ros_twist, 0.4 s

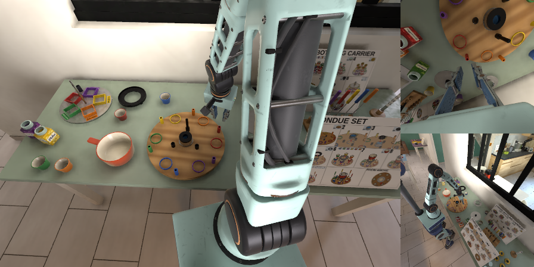R 440 -70 174, 21 -14 -97, 58 81 1, 28. Base. Camera -11 119 751, 55 -13 -83, -23 -97 0

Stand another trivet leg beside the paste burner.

twist: {linear: {x: -0.061, y: -0.230, z: 0.009}, angular: {x: -0.01, y: 0.00, z: -0.26}}
gripper: {position: 0.028}
cmd_vel: {linear: {x: 0.000, y: 0.000}, angular: {z: 0.000}}
